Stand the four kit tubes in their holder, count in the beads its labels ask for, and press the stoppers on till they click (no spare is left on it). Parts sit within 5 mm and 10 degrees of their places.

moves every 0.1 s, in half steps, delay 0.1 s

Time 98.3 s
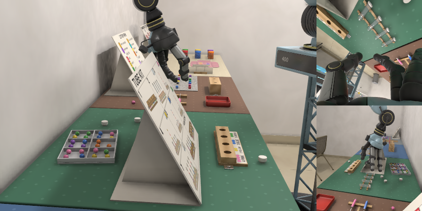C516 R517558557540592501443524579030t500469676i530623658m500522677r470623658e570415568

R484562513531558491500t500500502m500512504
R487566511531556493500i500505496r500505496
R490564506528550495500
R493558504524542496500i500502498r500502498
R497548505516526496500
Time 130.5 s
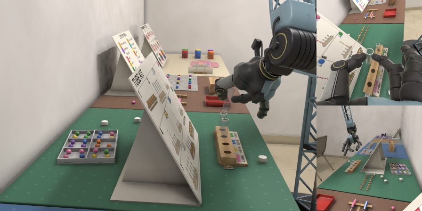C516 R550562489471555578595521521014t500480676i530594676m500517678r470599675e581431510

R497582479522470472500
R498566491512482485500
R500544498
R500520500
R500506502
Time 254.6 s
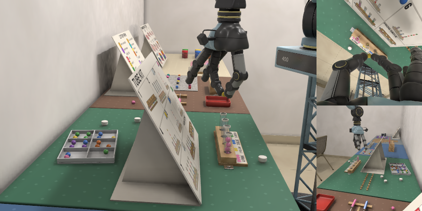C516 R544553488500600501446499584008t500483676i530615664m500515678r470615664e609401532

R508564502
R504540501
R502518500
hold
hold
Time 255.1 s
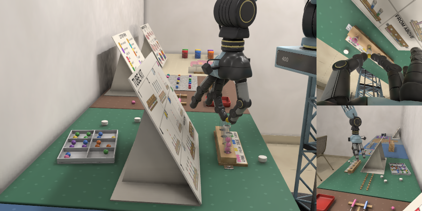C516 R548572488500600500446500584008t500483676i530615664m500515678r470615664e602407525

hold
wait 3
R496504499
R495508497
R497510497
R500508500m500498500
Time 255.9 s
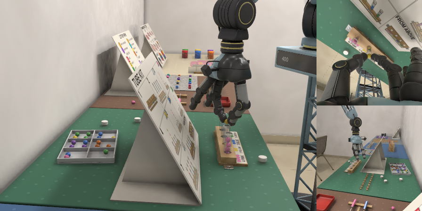C516 R547573487500600500446500584008t500483676i530615664m500515678r470615664e601408525

R500508500t500501500m500499500
R500506500t500499500m500501500
Rt500497500i500503498m500503500r500503498
Rt500496500i500506495m500504500r500506496
Ri500507494r500507495
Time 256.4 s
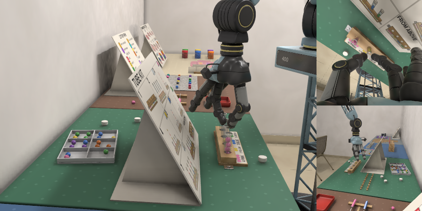C516 R548575487500600500446500584009t500483676i530616664m500515678r470616664e600409524

Ri500506495m500502500r500506496
hold
Rt500499500i500502498r500502498
Ri500501499
Rr500503497
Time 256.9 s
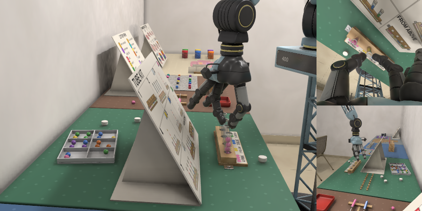C516 R548575487500600500446500584015t500479676i530624657m500518678r470622660e600409524

R500498502
R500484502
R498462501
R494430500
R483406502
R467390506
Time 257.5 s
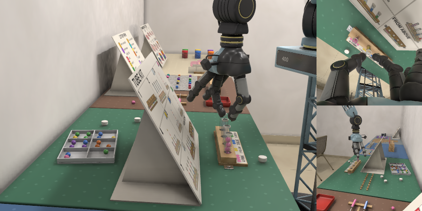C516 R547567488500600500446500584015t500479676i530624657m500518678r470622659e604405528

R452384508e525468556
R435386510e512478549
R422392513e502488533
R411404516
R402412518
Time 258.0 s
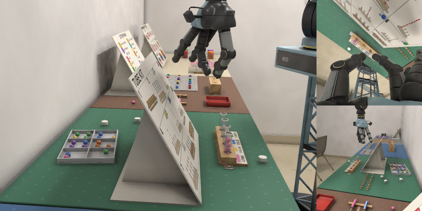C516 R533537490499600500446500584015t500479676i530625657m500518678r470622659e611397540

R393426524
R384438524
R378458526
R373480529498500500500
R372508533
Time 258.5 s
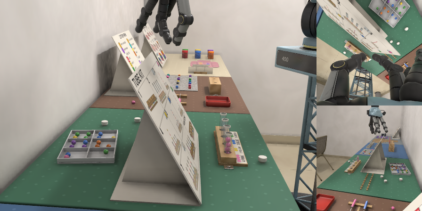C516 R505518496500600500445500584015t500479676i530624657m500518678r470622659e601401541

R376534534
R388560533
R401580532
R416598530500502502500
R427610527
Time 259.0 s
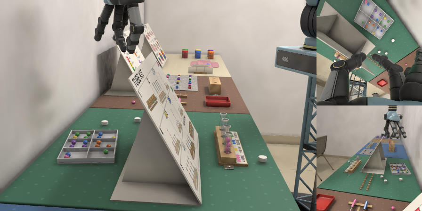C516 R475528505501600500445501584016t500479676i530625657m500518678r470622659e577417538

R439620521
R449624520
R461628517
R470628513
R479622509
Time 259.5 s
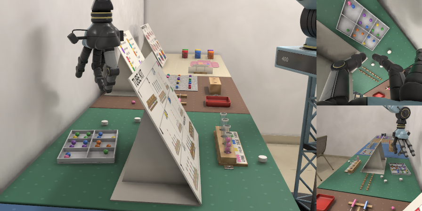C516 R460559511501600500446501584016t500479676i530625657m500518678r470622659e558436536

R488612505
R495584503
R500556502
R500526500
hold
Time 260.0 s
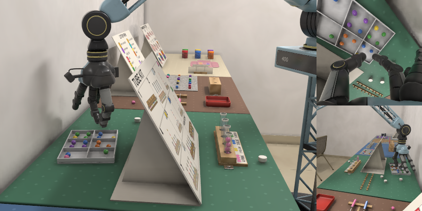C516 R456584512501600500446501584016t500479676i530625657m500518678r470622659e550450534

R500502500
hold
hold
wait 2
R502512500
R503524503
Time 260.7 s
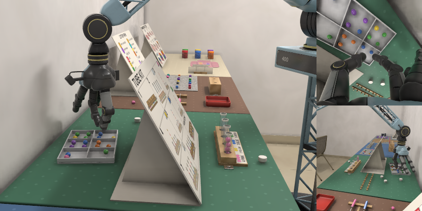C516 R456585512500600500446500584016t500479676i530625657m500518678r470622659e549451534

R503526503
R502518500
R501508496
R503504495
R504500493
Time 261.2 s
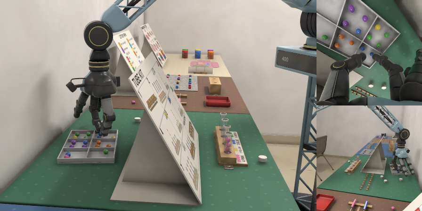C516 R457590512500600500446500584016t500479676i530625657m500518678r470622659e548453534

R506498493
R503500495
R503500497
R500496500
R497492503
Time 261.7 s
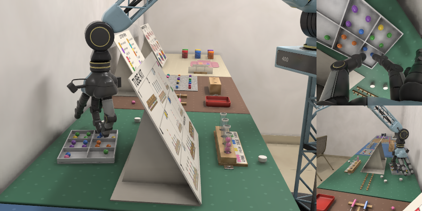C516 R458590511500600500446500584016t500479676i530625657m500518678r470622659e549453533

R494492507
R494492509
hold
R499498504
hold
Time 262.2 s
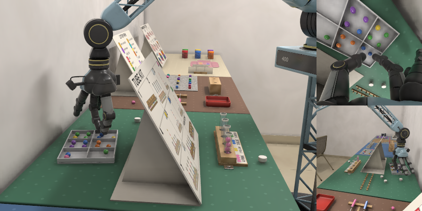C516 R457589512500600500446500584016t500479676i530625657m500518678r470622659e549452534

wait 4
R500508502
R499516504
R499520504
R500516502t500501500m500499500r500503497
R502512500t500505500m500495500
